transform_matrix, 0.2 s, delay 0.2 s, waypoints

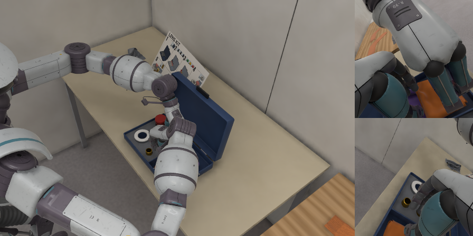R 603 -240 136, 3 1 -100, 4 100 1, 32, tips 22 31 153, 30 84 154, 6 84 155. L 683 -242 135, -4 0 -100, 5 100 -1, 32, tips 22 -32 153, 30 -85 155, 6 -85 155. Base. Camera 63 -968 1263, 46 53 -72, 77 -64 2
right matrix: -0.999 0.043 0.025 0.603 0.043 0.999 0.007 -0.240 -0.025 0.008 -1.000 0.136; gripper: 0.032; thumb: 0.022 0.031 0.153; index: 0.030 0.084 0.154; middle: 0.006 0.084 0.155
left matrix: -0.998 0.046 -0.035 0.683 0.046 0.999 -0.005 -0.242 0.035 -0.006 -0.999 0.135; gripper: 0.032; thumb: 0.022 -0.032 0.153; index: 0.030 -0.085 0.155; middle: 0.006 -0.085 0.155
base: 0.000 0.000 0.000

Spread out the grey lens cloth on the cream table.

right matrix: -0.998 -0.069 0.015 0.598 -0.069 0.998 0.003 -0.230 -0.015 0.002 -1.000 0.171; gripper: 0.033; index: 0.030 0.084 0.155; middle: 0.006 0.085 0.154
left matrix: -0.998 -0.057 -0.033 0.700 -0.057 0.998 -0.007 -0.190 0.033 -0.005 -0.999 0.165; thumb: 0.022 -0.031 0.154; index: 0.030 -0.085 0.154; middle: 0.006 -0.084 0.154
base: 0.000 0.001 0.000
